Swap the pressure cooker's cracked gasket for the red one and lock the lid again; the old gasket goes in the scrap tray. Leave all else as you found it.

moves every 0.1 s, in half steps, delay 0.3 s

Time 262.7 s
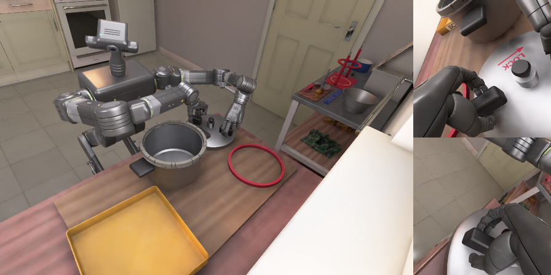C540 R500665476500600499547501588044t515518624i523576626m506577625r490541562l478540555e437613398 L539666459499600500541501591044t516483625i524424626m508424626r490459561l479461556e532643549

Rr500500502l500500502 Lr500500502l500500501
Rr500499501
Rr500499501 Lr500501501
Lr500501501
Rl501499501
L496496499
L494496498
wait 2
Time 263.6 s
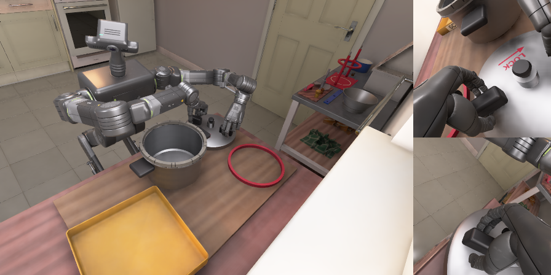C540 R500665476500600499547501588044t515517624i523576626m506576625r490540566l478539559e437613398 L539665458499600500541501591043t515483625i524424626m506424626r490460566l478461559e532643549

hold
R497478501 L497476501
R497456498500502500500 L498454499500498500500
R489428488500510500500 L505430496500488500500
R478412476500520500500t500503500i500497500m500497500e462446489 L513426492500476500500t500497500i500503500m500504500
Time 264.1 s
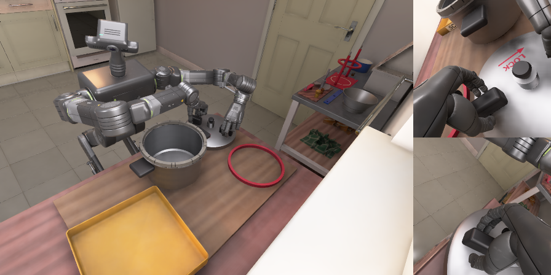C540 R500665476500600499547501588044t515517624i523576626m506576625r490540566l479539560e437613398 L539665458499600500541501591043t515483625i524424626m506424626r490460566l478461559e532643548

R468408462500530500500t500505500i500495500m500495500e443432482 L522438485500466500500t500494500i500506500m500506500
R463420454500536500500i500495500m500495500e436432482 L525460483501462498500m500506500
R461428450500540500500t500504500i500495500m500495500e425434479 L531476482501458498500t500495500i500506500m500505500
R459434449500540500500t500504500i500496500m500496500 L532486480500458500500t500499500i500501500m500501500
R459438446500540500500t500504500 L535490480500456500500t501489498i499506499m500506498r500500499l501500499
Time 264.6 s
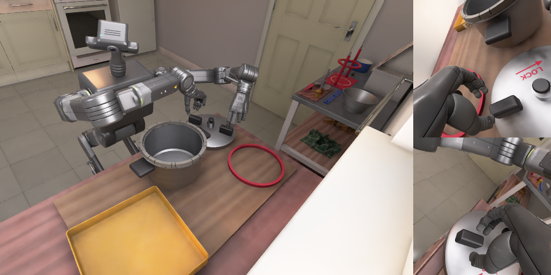C540 R496647471500600499559501581037t515521624i523572626m506572625r490540566l479539560e430604396 L542651456499600499526501597035t515479625i524428626m506428626r490460566l478461559e533639545

R455446444500540500500t500504499i500497499m500498499 L535492480500458500500t500498500i500501500m500501500r499500500l501500500
R453458440500542500500t501515497i499492498m500492498r500500498l500501498 L535494480501458498500t500492498i500505499m500505499r500500499
R451466437500542500500t500502500i500498500m500499500r499500500l500501500e415462487 L535496480501458498500t499503500i500499500m500498500r500500501l500500501e504488486
R448478433500542500500t501508498i500496499m500496499r500500498l500500498e414470489 L536496478499456497500e503486485
R445486431500540500500t499493502i501505501m500504501r500500501l500500501e414478489 L536496478498458499500t500504501
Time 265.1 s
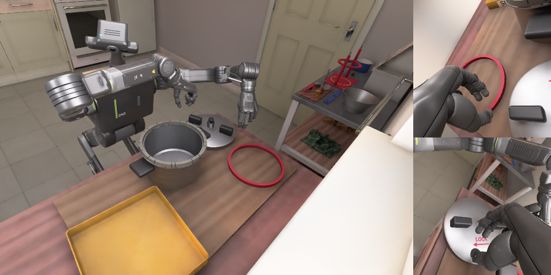C540 R487633458500600500583500556025t515527624i523566625m506567625r490540566l479539560e412590391 L551649452499600500491500600022t515471624i523434625m506434625r490460566l479461559e534636542

R445494428497540501500e415486487 L536498478500458500500
R445494428497540501500e418490489 L536498478500458500500
R445496428500540500500e420496491 L536498478501458498500
R443496427500540500500 L538498479499456497500
R443496427500540500500e432516484 L535496480499458497500
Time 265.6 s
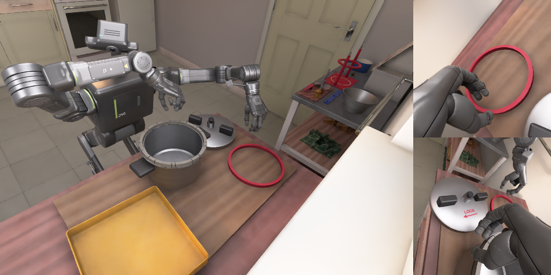C540 R475629441500600500597500525024t515528624i524567625m506566625r490540566l479539559e390584387 L560648447499600500457500590026t515474624i523433625m506432625r490460566l479461560e534633538

R443496427499540502500e439526479 L535498480500458500500
R447496432499538502500e450534474 L535498480500458500500
R452496435499536502500e454530479 L535502480500458500500
R462496449500530500500e463522488 L532504480501458498500
R471498464498520499500e475518491 L531506482501458498500
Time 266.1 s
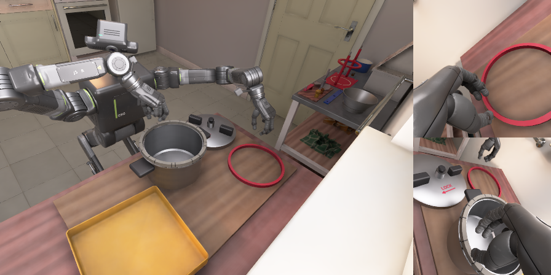C540 R462629423500600500600500492026t515527625i524567625m506567625r490540566l479539560e372586383 L570649442499600499428500569026t515474624i523433625m506432625r490460566l479461560e535631530

R483498482497510501500e490512493 L528510483501456498500
L527514484499456497500
L523520487500458500500
R498498503500500500500 L522524488500458500500
L518530490500458500500
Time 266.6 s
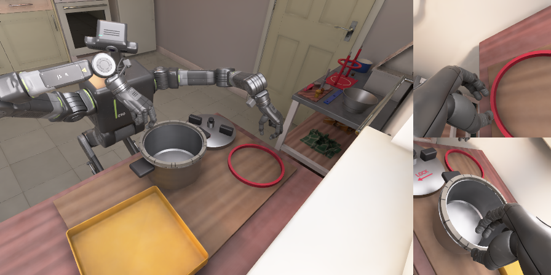C540 R455628413500600500596500473026t515527625i524567625m506567625r490540566l479539560e364592380 L578651437499600500408500539026t515474624i523433625m506432625r490460566l479461560e535629520

L515534491501458498500
L513536494501460498500
L512534493501462498500
L508528496500470500500
L505518496498478499500
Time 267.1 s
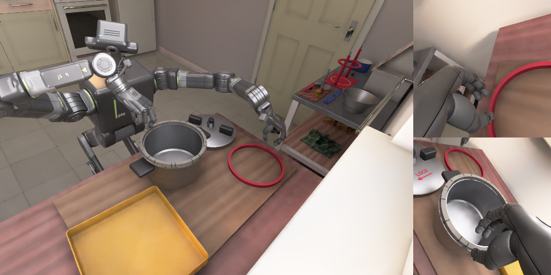C540 R455628413500600500596500473026t515527625i524567625m506567625r490540566l479539560e364592380 L583658434500600500400500505026t515474624i523433625m506432625r490460566l479461560e534630510

L503508499500488500500
R499496502
hold
hold
hold
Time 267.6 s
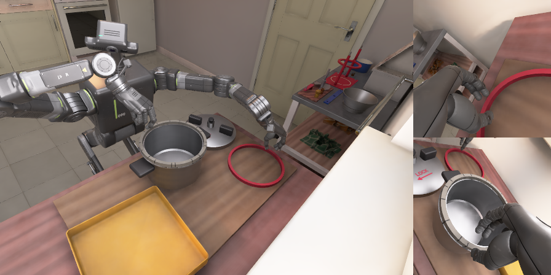C540 R455628413500600500596500473026t515527625i524567625m506567625r490540566l479539560e364592380 L585664433500600500401500485026t515474624i523433625m506432625r490460566l479461560e532632503

R499514502
R499528502
R498544503
R498546503
R499542502
R499530502
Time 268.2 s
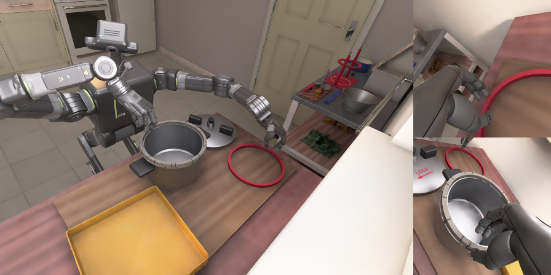C540 R456632413500600500596500473026t515527625i524567625m506567625r490540566l479539560e364593379 L585664433500600500401500485026t515474624i523433625m506432625r490460566l479461560e532632502

R497516501
hold
hold
Rt500505500i500497500m500498500
Rt500507500i500495500m500496500
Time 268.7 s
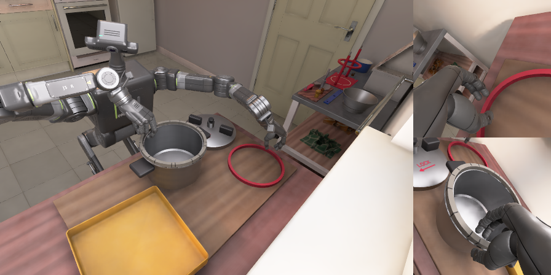C540 R455640413500600500596500473026t515527625i524567625m506567625r490540566l479539560e365595377 L585664433500600500401500485026t515474624i523433625m506432625r490460566l479461560e532632502

Rt500507500i500495500m500496500
Rt500506500i500495500m500496500
Rt500505500i500499500m500500501
Rt500505500m500501500
Rt500502499i500498499m500499499
Rt501506498i499494499m500495498r500500499l500500499
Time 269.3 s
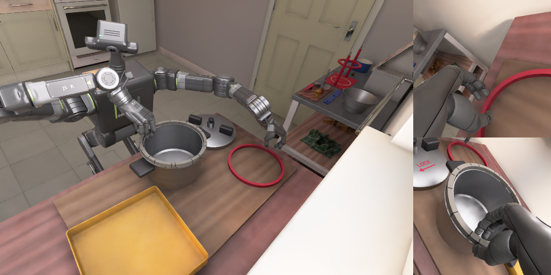C540 R456640413500600500596500473014t515534625i524563626m506563625r490540566l479539560e365596377 L585664433500600500401500485026t515474624i523433625m506432625r490460566l479461560e532632502

Rt501512495i498491497m500491497r500500497l500500497
Rt502518493i498488496m499489496l501500497
Rt502519492i498488496r500500497
Rr500500497l501501498
Rl501501498
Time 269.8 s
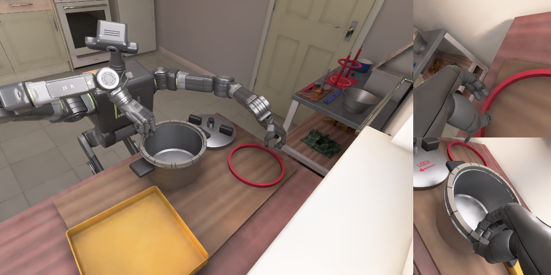C540 R456640413500600500596500473009t515538624i524562626m506562625r490540565l478539558e365596377 L585664433500600500401500485026t515474624i523433625m506432625r490460566l479461560e532632502

Rt502517493r500500497l500500498
R499498502m500490496r500500497l500500498
R499486502l500500498
R497470501
R499456502r500501498l500501498e496484509
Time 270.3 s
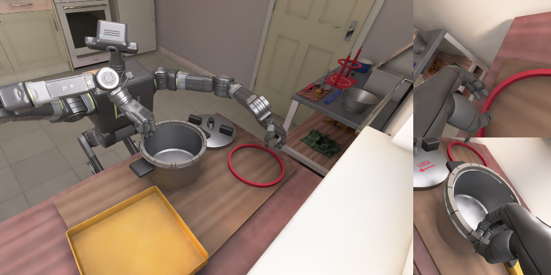C540 R456640413500600500596500473006t515540623i523561625m506561625r490540561l479540555e365596377 L585664433500600500401500485026t515474624i523433625m506432625r490460566l479461560e532632502

R499450502
R501448503
R502444501t501517493m500493497r499501499l500501499
R504426498
R506406499e519484510
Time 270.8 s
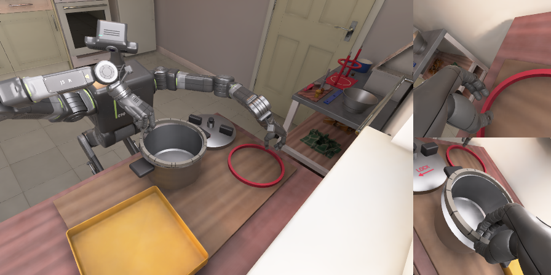C540 R456633413500600499596500473004t515540623i523559625m506559624r490541557l478541552e364593379 L585663433500600500401500485026t515474624i523433625m506432625r490460566l479461560e532632502

R506388499r500502499e526478515
R504382501e529470521
R506376499e535468523
R504376501e544470524
R506380499e546468528
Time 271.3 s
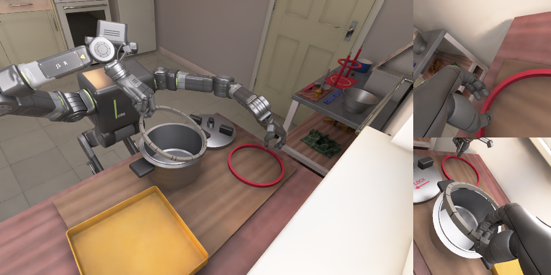C540 R457614413500600500596500473005t515540623i523559625m507560625r490542556l478542551e368589381 L585664433500600500401500485026t515474624i523433625m506432625r490460566l479461560e532632502

R506388499m499490495e538462537
R502410501
R498432503t501514494i499488495m499488494
R496462502
L497498501
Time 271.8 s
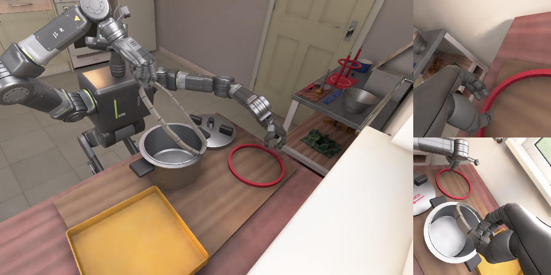C540 R459587412499600500596501473005t515542623i523561626m507562626r490543556l478542551e377581388 L586664433500600500401500485026t515474624i523433625m506432625r490460566l479461560e532632502

hold
R498500499i498491497m499489495
hold
R496498492499502497500
R497496472498506499500
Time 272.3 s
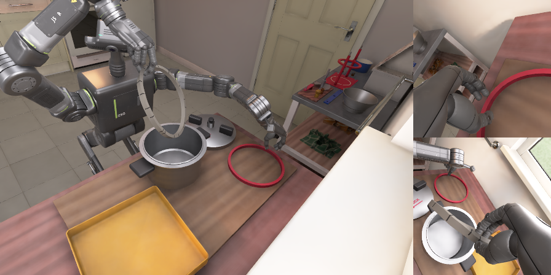C540 R459578413499600500596500473005t514540623i524559625m506561625r490543556l478542551e380577392 L585664433500600500401500485026t515474624i523433625m506432625r490460566l479461560e532632502

R498498444500514500500
R500498416500520500500
R500500395501524498500
R499498385501526498500e498512489
R497498384500528500500e503508492
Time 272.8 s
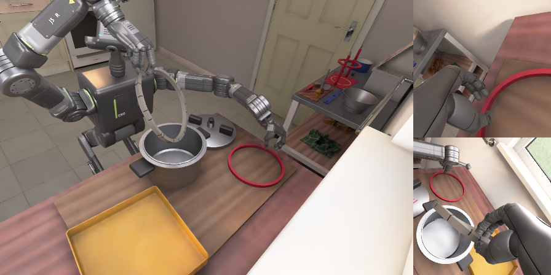C540 R459578408500600499595500469005t514540623i524559625m506561625r490543556l478542551e379578391 L585663433500600500401500485026t515474624i523433625m506432625r490460566l479461560e532632502

R498496386498528499500e511506495
R499498385498528499500e516506494
R499502385498526499500
R500508383498526499500
R500520387497526501500
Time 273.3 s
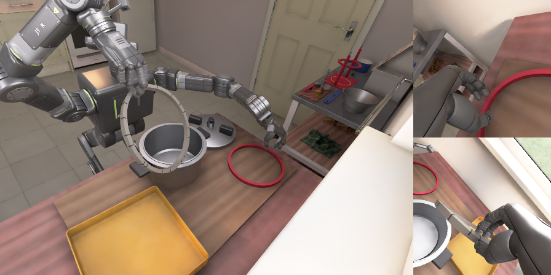C540 R460578381500600501586501450005t514540623i524559625m506561625r490543556l478542551e380581389 L585663433500600500401500485026t515474624i523433625m506432625r490460566l479461560e532632502

R500538395497526501500
R500556402498524499500
R499568413498520499500
R497574424498518499500e491534470
R499568440498516499500e490530475
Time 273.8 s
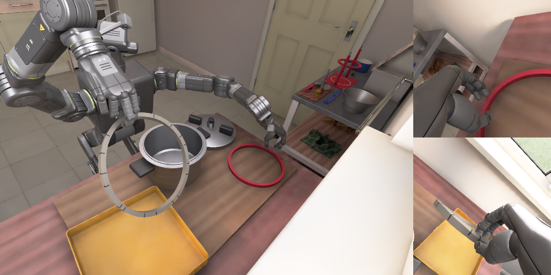C540 R461582353499600500573501432005t514540623i524559625m506561625r490543556l478542551e385584386 L585664433500600500401500485026t515474624i523433625m506432625r490460566l479461560e532632502

R499552458498510499500e493522481
R499530476500506500500
R497512491
hold
R498498503498500499500t501515495i498490497
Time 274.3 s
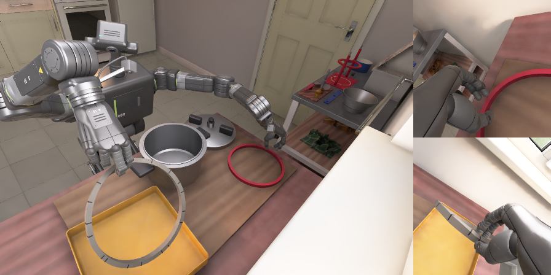C540 R461598335500600500563500422005t514540623i524559625m506561625r490543556l478542551e383591380 L585663433500600500401500485026t515474624i523433625m506432625r490460566l479461560e532632503

hold
hold
R501496503
hold
R493502500
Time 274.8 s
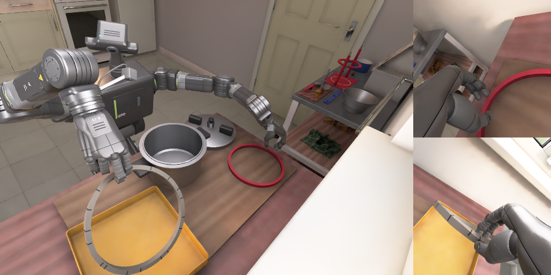C540 R461600334500600500562500422005t514540623i523559625m506561625r490543556l478542551e383592379 L585663433500600500401500485026t515474624i523433625m506432625r490460566l479461560e532632503

R482514495
R477538492
R482570495
R486598503
R490610508e448548473
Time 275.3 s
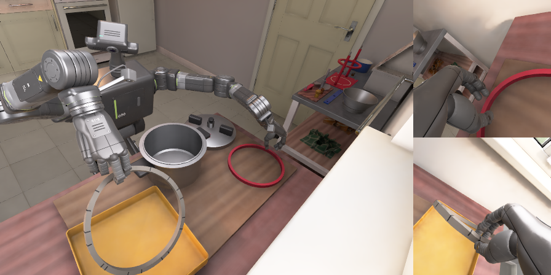C540 R460601334500600500562500422005t514540624i523559625m506561625r490543556l478542551e382593378 L585664433500600500401500485026t515474624i523433625m506432625r490460566l479461560e532632503

R490614512e452544478
R488612518
R486610522
R483604522
R483598522
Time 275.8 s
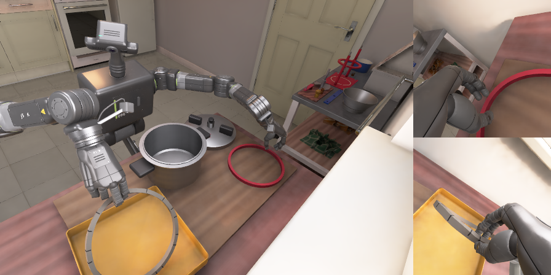C540 R457624333500600500562500422005t514540624i523559625m506561625r490543556l478542551e370603372 L585663433500600500401500485026t515474624i523433625m506432625r490460566l479461560e532632503

R482596524e468534494
R483592522
R483588522
R485584519
R490570515
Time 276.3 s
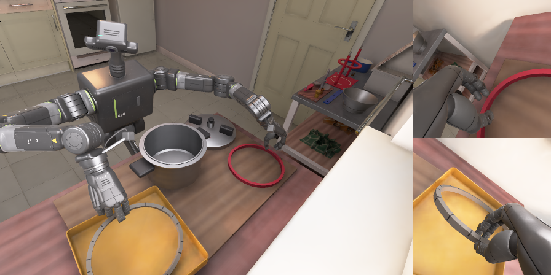C540 R453650338500600500562500422005t514539624i523558625m506560625r490543556l478542551e360614369 L585663433500600500401500485026t515474624i523433625m506432625r490460566l479461560e532632503

R492556512
R495542508
R496528507t501509497i500496498m500495498
Rt500501500i500501500m500500501
R499502502t500499500m500501500
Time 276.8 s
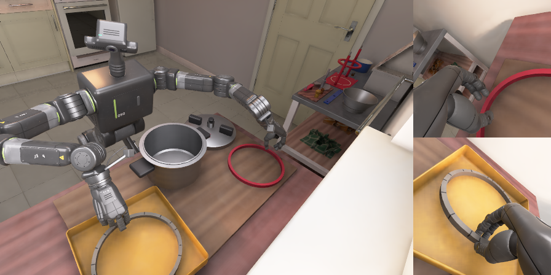C540 R450669342500600500562500422005t514539624i523558625m506559624r490543556l478542551e355621368 L585664433500600500401500485026t515474624i523433625m506432625r490460566l479461560e532632502

R499498502t500499500i500502501m500502500
Rt500499499i500502500m500502499
Rt500498500i500503500m500503500
Rt500493500i500504500m500505500r500498504l500499503
Rt501494500m500503501r500499504
